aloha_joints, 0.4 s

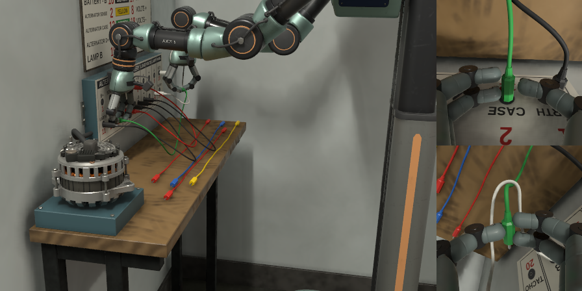R joints 30 -9 75 -11 -102 -38, 585 -186 152, 6 -5 -100, 78 63 1, 6, tips 0 -12 130, 12 11 131, -12 11 131. L joints 43 -8 50 -6 -85 -86, 660 163 130, 15 0 -99, 1 100 0, 16, tips 0 17 128, 12 -16 130, -12 -16 130. Torso joints 819. Base. Camera 101 1460 501, 20 -93 -30, -98 -22 1
[0.746, -0.136, 0.880, -0.110, -1.482, -1.495, 0.13, 0.000, 0.017, 0.128, 0.012, -0.016, 0.130, -0.012, -0.016, 0.130, 0.530, -0.149, 1.316, -0.187, -1.788, -0.655, 0.05, 0.000, -0.012, 0.130, 0.012, 0.011, 0.131, -0.012, 0.011, 0.131, 0.819, 0.000, 0.000, 0.000]

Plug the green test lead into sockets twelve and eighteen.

[0.746, -0.135, 0.879, -0.109, -1.481, -1.495, 0.13, 0.000, 0.018, 0.129, 0.012, -0.016, 0.130, -0.012, -0.015, 0.130, 0.526, -0.132, 1.332, -0.158, -1.831, -0.353, 0.00, 0.000, 0.005, 0.117, 0.012, -0.004, 0.122, -0.012, -0.005, 0.122, 0.819, 0.000, 0.000, 0.000]
